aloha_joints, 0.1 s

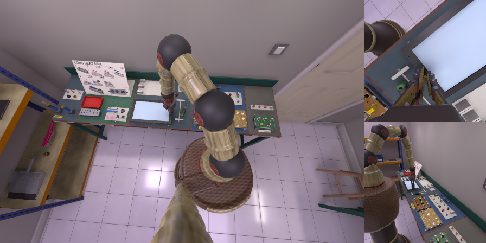R joints -16 40 34 94 1 11 -110, 514 139 40, 1 0 -100, 82 58 1, 7. Torso joints 423. Base. Camera 33 181 1053, 34 -10 -93, -27 -96 0
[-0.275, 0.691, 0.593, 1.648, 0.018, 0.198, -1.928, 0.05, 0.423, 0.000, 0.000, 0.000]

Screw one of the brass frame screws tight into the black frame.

[-0.276, 0.697, 0.589, 1.643, 0.014, 0.198, -1.407, 0.00, 0.423, 0.000, 0.000, 0.000]
